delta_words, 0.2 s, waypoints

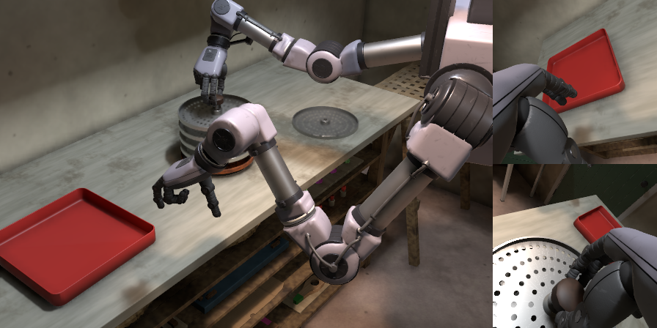R -90 664 1437, -1 100 0, -37 0 -93, 39, tips 15 19 124, 23 72 125, 5 72 125, -12 42 56, -28 39 51. L -120 665 921, 0 100 0, 94 0 -35, 96, tips 15 12 123, 26 -105 124, 5 -106 125, -11 -40 66, -27 -38 60. Base. Camera 866, 0 52 85, 100 1 0

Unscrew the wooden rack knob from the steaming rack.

R right 1 down 2 cw 20 open 1t500500499i500502500m500502500r500499500l500499500 L right 0t500500500r500500500l500500500 B500500500
